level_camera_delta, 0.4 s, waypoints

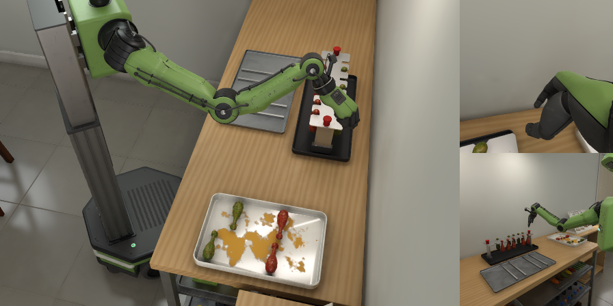R 348 1004 1032, 22 97 13, 64 -4 -76, 19, tips 15 23 124, 15 71 126, 6 44 74, -10 40 66. Base. Camera 1200, -1 74 67, 100 1 0

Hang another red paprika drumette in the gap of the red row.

R499500500500500500501t500500500i500500500m500501500r500500500 B500500363
